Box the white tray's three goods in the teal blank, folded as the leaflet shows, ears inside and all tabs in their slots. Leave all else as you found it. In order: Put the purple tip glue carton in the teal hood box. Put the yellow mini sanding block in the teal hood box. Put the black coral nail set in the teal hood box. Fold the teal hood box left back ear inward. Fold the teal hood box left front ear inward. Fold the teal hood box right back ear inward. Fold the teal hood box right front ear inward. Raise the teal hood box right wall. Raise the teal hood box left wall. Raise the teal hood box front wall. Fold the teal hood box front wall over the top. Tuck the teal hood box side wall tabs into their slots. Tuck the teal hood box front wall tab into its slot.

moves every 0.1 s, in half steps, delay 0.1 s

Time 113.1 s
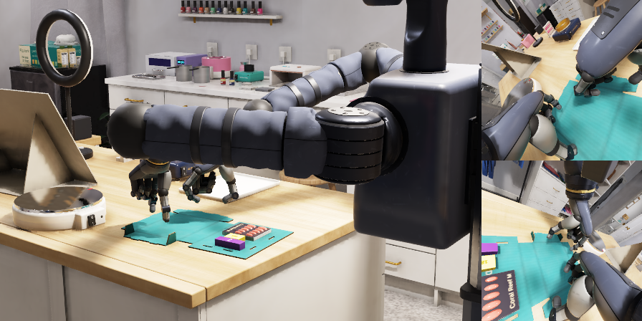C513 R488628667495600499402495481032t516514609i516578608m506544574r490540566l479539560e582554703 L461626658500600498539498408051t516498624i515408625m506456574r490460566l478461560e460562557

R510524498t500504497i500498499m500499500r500501500l500499500 L514516510
Rt500502499i500498499m500500499 L502502500502500500500
R502500498t500500499m500500501r500500501
hold
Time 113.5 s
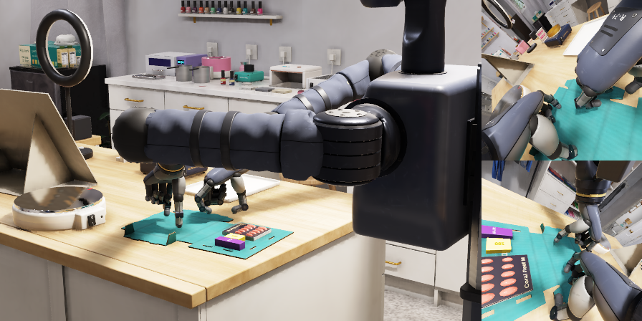C513 R489631667495600499402494479027t516517607i516576607m506543574r490541566l479539560e584555704 L462628659501600498537498407053t515500624i515407625m506456574r490460566l478461560e461563559

hold
hold
R498516500 L500510500
R498532500e490514500 L500518498
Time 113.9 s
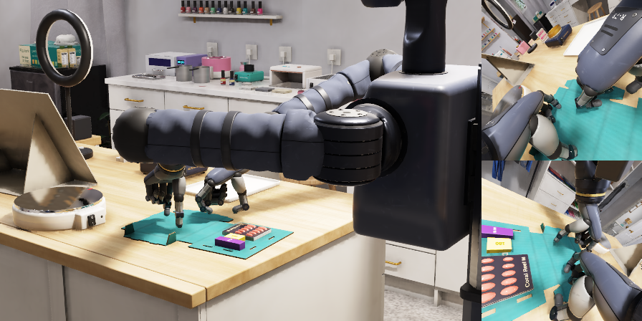C513 R489632667495600499402495479028t516517607i516576607m506543575r490540566l479538560e583556704 L462629660501600499537498407053t515500624i515407625m506456574r490460566l478461560e461563559

R500534502l500501500e492514500 L500526500
R498524502e490510498 L500530500
R496514504 L500534498
R490510508 L498544498
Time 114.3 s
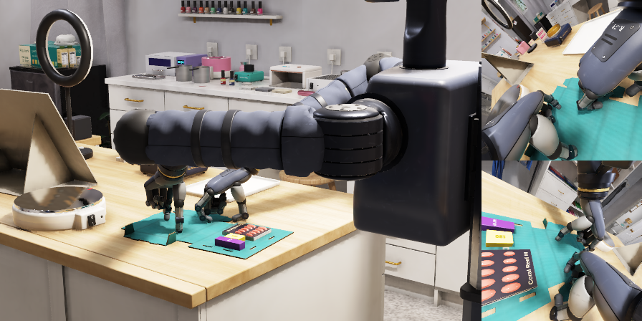C513 R489636667494600499402494479027t516517606i516576607m506543575r490540566l479539560e582558704 L463631660500600501537501407053t515500624i514407625m506456574r490460566l478461560e461564559

R484510512500500498500i500501501 L498546498
R482508513 Lt501499501i502498500
R486504512t500501500
R490498510 Lt502498501
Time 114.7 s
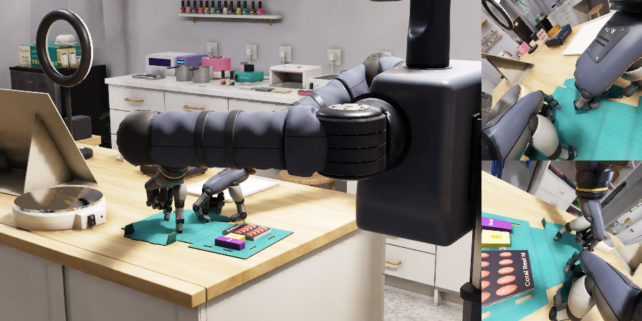C513 R487636668495600499402495480029t518516607i516576608m506543575r490540566l479539560e580558703 L463631660500600501538501407054t514501624i514408625m506456574r490460566l478461560e461565560

R490494508 Li503498501
R490492508t497503499 Li503497501
R488490508t496503498
R490490508t495504498 Lt502497501i503496500
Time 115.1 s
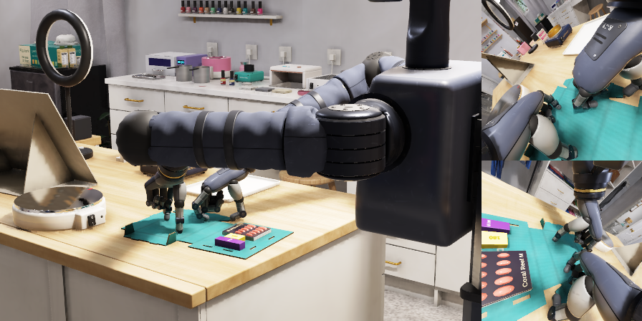C513 R487634668495600499402495480029t519516608i516576608m506543575r490540566l479539560e580557703 L462631660500600501538501407053t514501624i514408626m506456574r490460566l478461560e461565560

R498496502
R508504496t495504498
R508518496t498501499 Lt501496500i501500500l500500499
R502528500t501499500 Lt500491501i500505501m500500498r500500498l500499498
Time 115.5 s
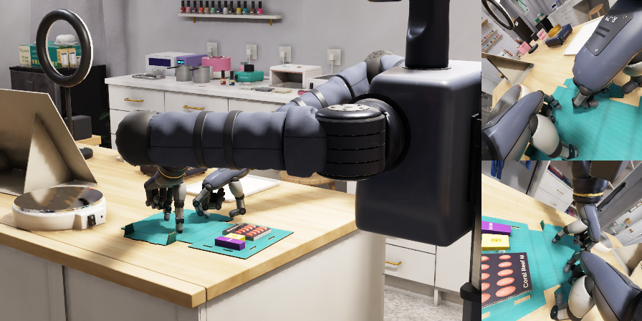C513 R489635667495600499402495480025t514520606i516576608m506543575r490540566l479539560e582557704 L462631660500600501538501407054t515501624i515408626m506456574r490460566l478461560e461565560

R492522506t502498501 Lt501486501i501511501m500500497r500500497l501500497
R488512510 Lt501487501i501509501m500500497r500500497l501499497
R484510514 Lm500500497r500500497
R479508517e488494496 Lt501486501i502510501m500500497r500500497l501500498
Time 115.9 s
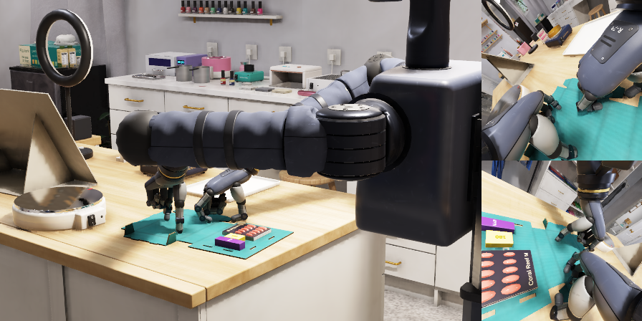C513 R488636668494600499402494479027t517518606i517575607m506543575r490540566l479539560e581558703 L463631660500600501537501407053t514501624i513409626m506456571r490460562l479460556e461565560

R484502514i499502501e490488496 Lm500500497r500500497l500500498
R490498510 Lm500500497r500500497l500500498
R490494510
R490492510t496501499 Lm500500497r500499497l500499498
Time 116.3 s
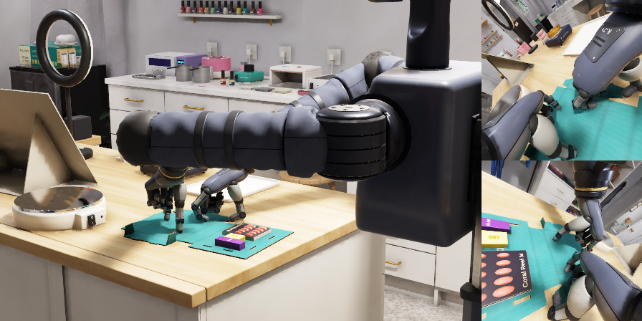C513 R487635668495600499402495480029t519516607i516577608m506543575r490540566l479539560e580557703 L463631660500600501538501407053t514501624i513409626m506456567r490460559l479460554e461565560

R490492510t495502499i500499500
R490492510 Lm500500497l500499498
R490492510t495502499 Lm500499498r499499499
R490494510t495502499
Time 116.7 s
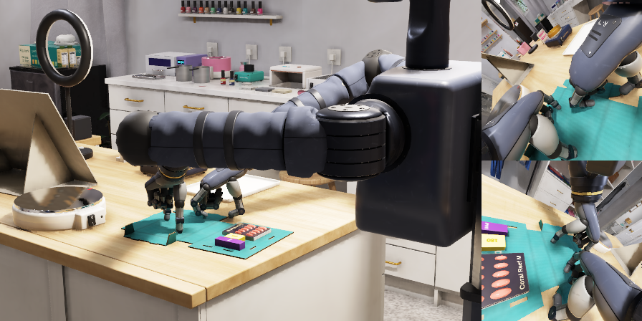C513 R486633669495600499402495480028t517517607i516576608m506543575r490540566l479539560e580555703 L463631660500600501538501407053t514501624i513409626m506456564r490459557l478459552e461565560

R488496512
R484498514t497502499 Lr500498499l500499499
R482502515
R479506517
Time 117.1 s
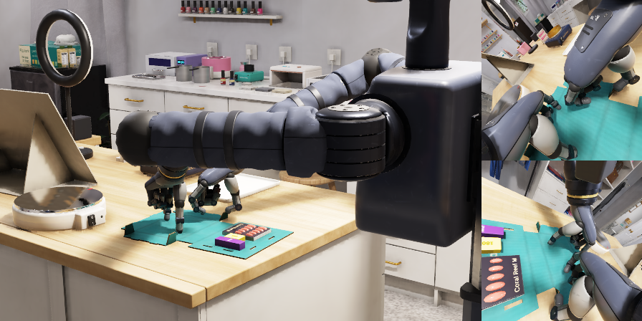C513 R485631670495600499402495480027t515518606i516576608m506543575r490540566l479539560e579555702 L463631660500600501538501407054t514501624i513409626m506455563r490457556l478458551e461565560

R480512515
R480516515t499500500
R484516514
R486516512t500499500
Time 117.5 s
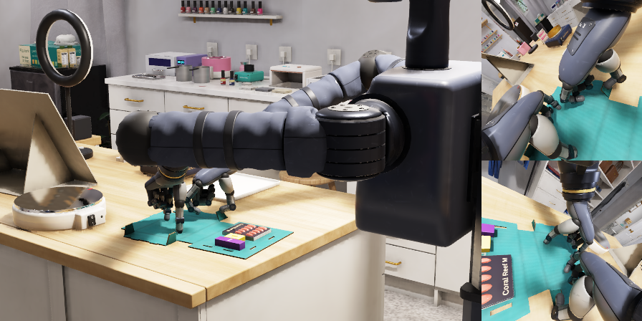C513 R482633672495600499402495480026t514519606i516576608m506543575r490540566l479539560e577557702 L463631660500600501538501407054t514501624i513409626m506455563r490457556l478458550e461565560

hold
Rt500499500
hold
Rt501499500
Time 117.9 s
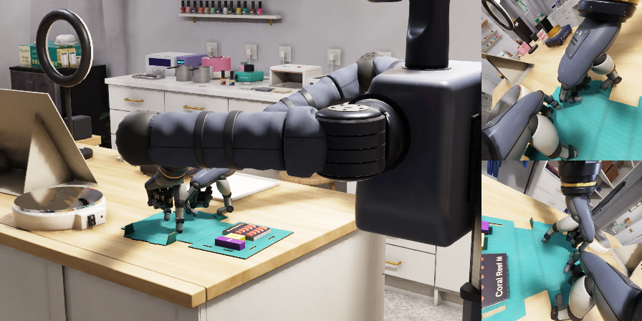C513 R481633673495600499402495480026t515518606i516576608m506543575r490540566l479539560e576557702 L463631660500600501537501407054t514501624i513409626m506455563r490457556l478458550e461565560

hold
hold
R494508506t501499500
R492512508
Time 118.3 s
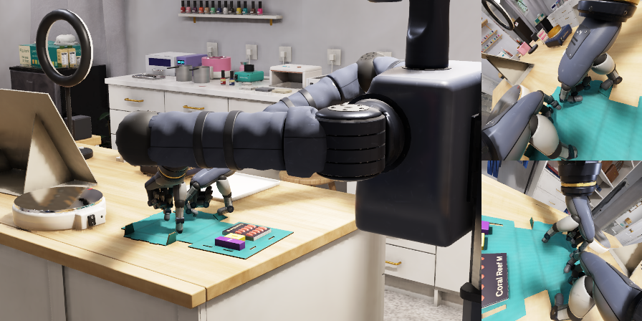C513 R481634673495600499402495480027t516518606i516576608m506543575r490540566l479539560e576557702 L463631660500600501537501407054t514501624i513409626m506455563r490457556l478458550e461565560

R490512508t501498500
R492510506
R494508506
Rt500499500
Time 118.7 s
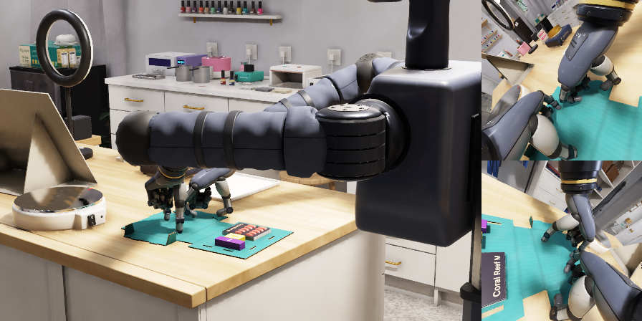C513 R480634673495600499402495479028t516517606i516576608m506543575r490540566l479539560e576558701 L463631660500600501537501407054t514501624i513409626m506455563r490457556l478458550e461565560

hold
hold
R502496500
R508484496
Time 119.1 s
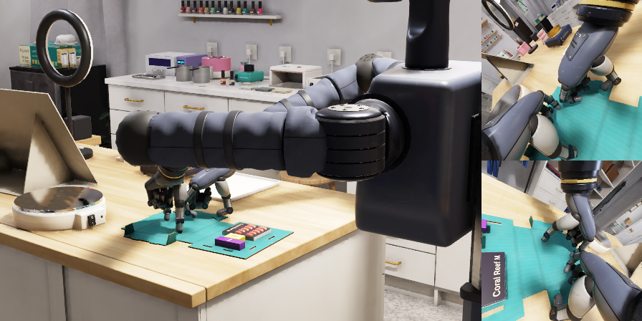C513 R481633672495600499402495480028t516517607i516576608m506543575r490540566l479539560e577557702 L463631660500600501537501407054t514501624i513409626m506455563r490457556l478458550e461565560

R508478496
R502480504500502498500t500501500e506478500
R479490529500512494500
R454504555498524490500
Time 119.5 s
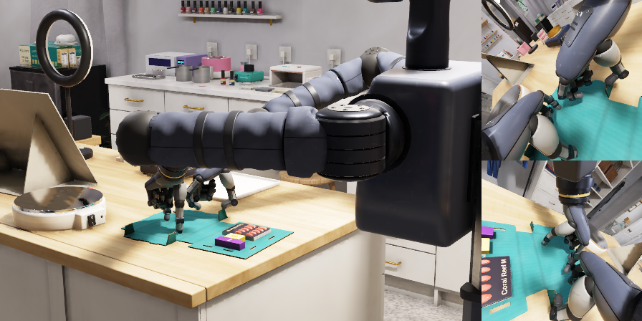C513 R481629674496600500401496483027t516517607i516576608m506543575r490540566l479539560e577554702 L463631660500600501538501407054t514501624i513409626m506455563r490457556l478458550e461565560

R444512566498530488500
R444514568500530486500
R444512570500530486500e447508472
R448514564500528488500e447510470
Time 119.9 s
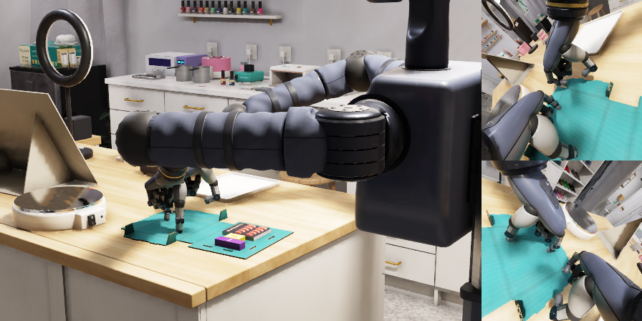C513 R469630690507600499401507509027t516518607i516576608m506543575r490540566l479539560e567556697 L463631660500600501537501407054t514501624i513409626m506455563r490457556l478458550e461565560

R465524541500518494500e465512479
R486536516
R494536506
R496530506
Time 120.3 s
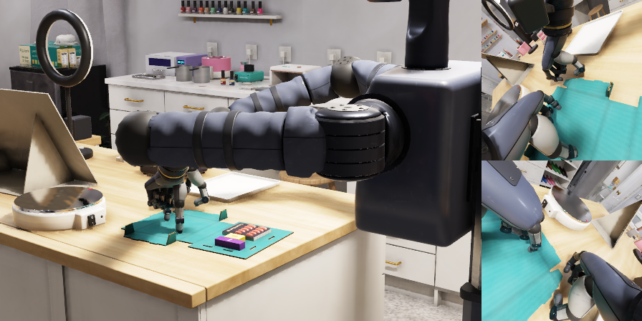C513 R467636692508600499401508514027t516518607i516576607m506543575r490540566l479539560e562559694 L463631660500600501537501407054t514501624i513409626m506455563r490457556l478458550e461565560

R500520502
R508514498
R512514494i500501501
R512512494
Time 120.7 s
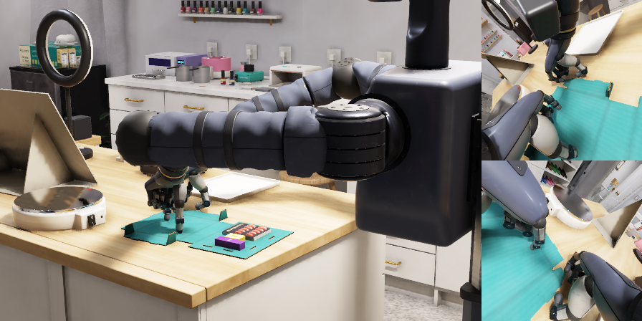C513 R469636691507600499401507514029t516518607i516579607m506543575r490540566l479539560e563559695 L463631660500600501537501407054t514501624i513409626m506455563r490457556l478458550e461565560

R508508496500500496500
R502504498i501496500
R500500498i501494500
R500498498i501493499
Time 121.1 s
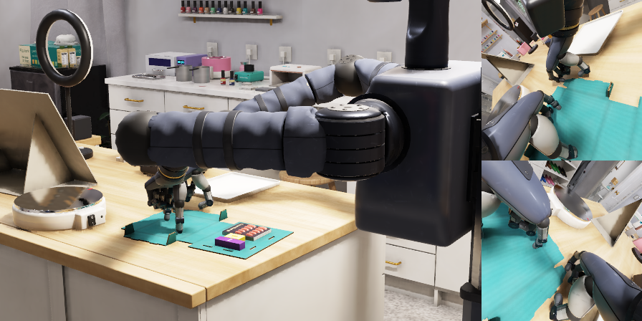C513 R470635691508600499401508515030t516518607i515582609m506543575r490540566l479539560e564558695 L462631660500600501537501407054t514501624i514409626m506455563r490457556l478458550e461565560

R500496498i502491499
R498496498i502490498
R490502506i502489497
R480510511i502488497
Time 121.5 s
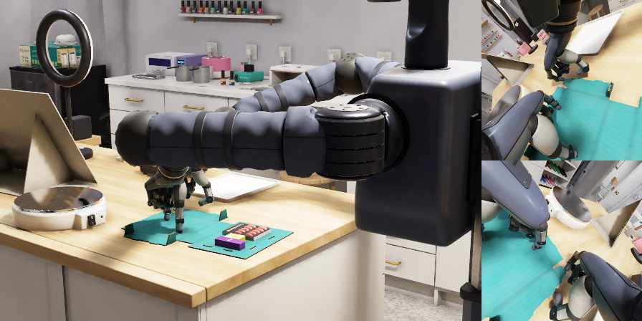C513 R468633692508600499401508515028t516518607i516577608m506543575r490540566l479539560e564557695 L462631660500600501537501407054t514501624i514409626m506455563r490457556l478458550e461565560

R482524511i502491497
R490530508i500498500
R498522504i499504501
R506514498i499507503 Lt501485501i502511501
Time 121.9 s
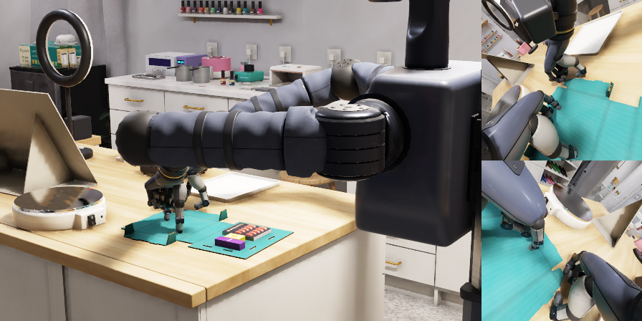C513 R468636692508600499401508514025t516518607i517571605m506543575r490540566l479539560e562560694 L463631660500600501537501407054t514501624i514409626m506455563r490457556l478458550e461565560

R510514494i499508503e510488504
R512514492i499506503e508488504
R508510494i499504503e508494504
R502506500e504498502
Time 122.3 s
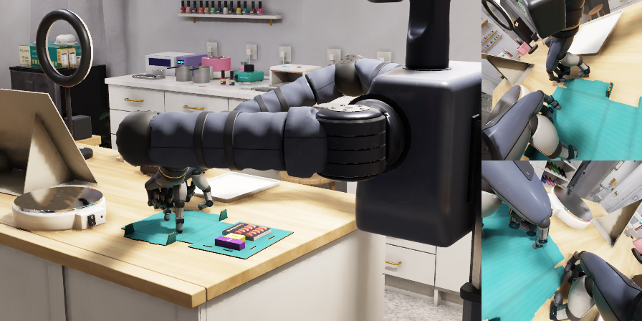C513 R470635691507600499401507515028t516518607i516579608m506543575r490540566l479539560e564557695 L463631660500600501537501407054t514501624i513409626m506455563r490457556l478458550e461565560

R498504502e502496500
R498500502i500500501e502494500
R498498502i500499501e504490500
R498496502i501498500
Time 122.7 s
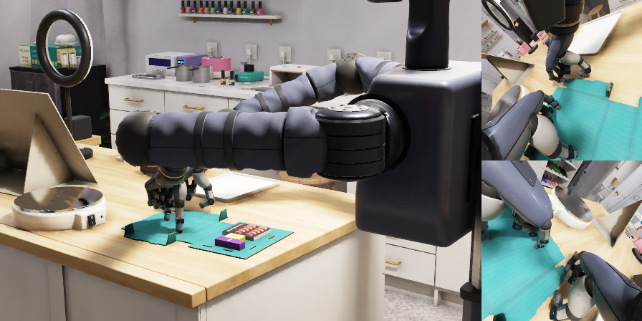C513 R471634690508600499401508514028t516518607i516579609m506543575r490540566l479539560e564556695 L463631660500600501537501407054t514501624i513409626m506455563r490457556l478458550e461565560

R498496504i501498499
R498496504
R500498502i500499499
R502502498
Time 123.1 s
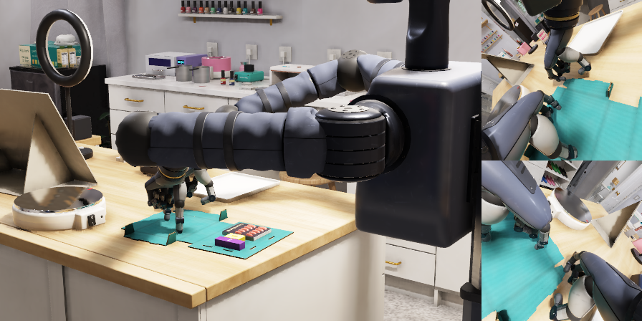C513 R472632690508600499401508514027t516518607i516577608m506543575r490540566l479539560e565555696 L463631660500600501537501407054t514501624i513409626m506455563r490457556l478458550e461565560

R506508496
R508510496
R508512496
R506512496
